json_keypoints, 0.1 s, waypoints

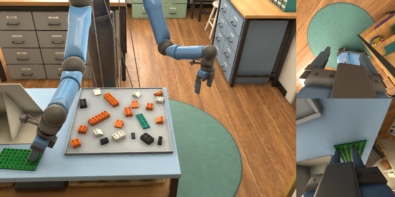R 475 -711 885, -35 -35 -87, 70 -71 0, 38. L 551 217 805, 0 0 -100, 0 -100 0, 94. Base. Camera 1285 -893 1698, -58 55 -60, 67 74 2
{"right": {"points": [517.7, -668.5, 988.8, 454.6, -690.3, 884.8, 495.8, -731.7, 884.9]}, "left": {"points": [551.3, 217.0, 925.4, 551.2, 160.0, 805.4, 551.2, 274.0, 805.4]}, "base": [0.0, 0.0, 0.000]}

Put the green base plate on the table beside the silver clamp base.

{"right": {"points": [540.5, -638.6, 987.9, 477.8, -661.8, 884.0, 519.9, -702.3, 884.1]}, "left": {"points": [551.3, 217.6, 926.0, 551.2, 160.6, 806.0, 551.2, 274.6, 806.0]}, "base": [0.1, 0.1, 0.001]}
